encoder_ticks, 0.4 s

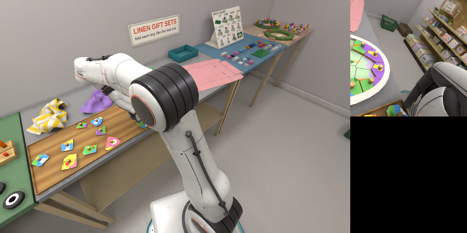R joints -29 24 86 -69 131 100, 520 136 58, -2 -5 -100, -47 -88 6, 7, tips 21 46 176, 22 86 178, 9 62 105, -14 57 94, -30 55 85. Torso joints 357. Base. Camera 17 132 583, 64 -21 -74, -31 -95 0
1723,2320,3028,1259,3536,3191,7,21,46,176,22,86,178,9,62,105,-14,57,94,-30,55,85,357,0,0,2048

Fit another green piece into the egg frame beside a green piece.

1725,2326,3038,1278,3510,3214,6,21,47,176,22,85,178,9,62,106,-14,57,94,-30,55,85,357,0,0,2048
